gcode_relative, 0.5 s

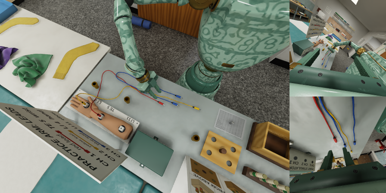R 372 -334 85, 22 59 -78, -94 34 -1, 32. L 496 118 417, -17 -98 -7, -89 12 44, 110. Base. Camera 656 -313 737, -36 -12 -93, -24 97 -3

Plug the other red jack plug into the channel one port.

T1 G91 G1 X1.7 Y9.2 Z-26.1 A2.2 B-0.7 C-0.3 S31.9
